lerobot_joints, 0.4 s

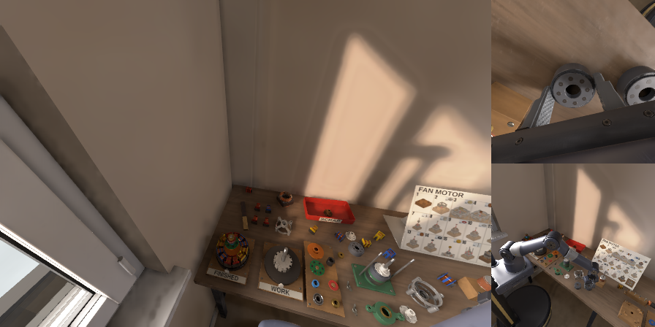R joints 58 70 48 0 62 -115, 391 -521 22, 1 0 -100, -84 54 -1, 57. Torso joints 523. Base. Camera 24 178 764, 77 24 -59, 30 -95 0
{"j1.pos": 57.7, "j2.pos": 70.1, "j3.pos": 47.7, "j4.pos": 0.2, "j5.pos": 61.8, "j6.pos": -115.0, "grip.pos": 52, "t1.pos": 522.7, "forward.pos": 0.0, "left.pos": 0.0, "turn_left.pos": 0.0}

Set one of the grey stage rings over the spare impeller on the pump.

{"j1.pos": 57.7, "j2.pos": 67.0, "j3.pos": 48.3, "j4.pos": 0.2, "j5.pos": 64.3, "j6.pos": -115.0, "grip.pos": 43, "t1.pos": 522.9, "forward.pos": 0.1, "left.pos": 0.1, "turn_left.pos": 0.0}
